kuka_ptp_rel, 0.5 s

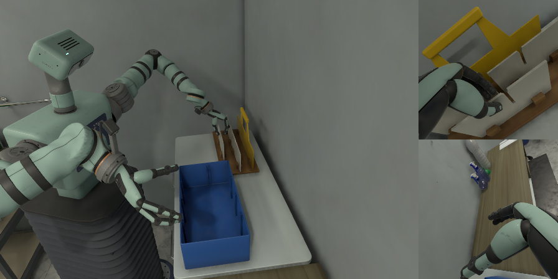R joints 77 91 -44 126 -147 90 -35, 536 -282 367, 83 49 -28, 32 -82 -49, 81, tips 13 -10 103, 18 89 104, 3 90 105. L joints 102 109 -118 124 -138 42 -108, 437 414 100, 8 -19 -98, -93 -37 0, 14, tips 13 -26 105, 18 -53 106, 4 -53 105. Torso joints 252. Base. Camera 736 -641 715, -28 82 -51, 96 28 -7

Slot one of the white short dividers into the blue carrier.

L: PTP_REL {A1 -1.95, A2 -1.35, A3 -0.71, A4 -0.60, A5 -2.86, A6 -2.25, A7 3.50}
L: GRIP(0.0)
L: SET_thumb({thumb_x 0.2, thumb_y -7.3, thumb_z 0.1})
L: SET_index({index_x 0.0, index_y 7.8, index_z 0.3})
L: SET_middle({middle_x 0.0, middle_y 7.1, middle_z 0.1})
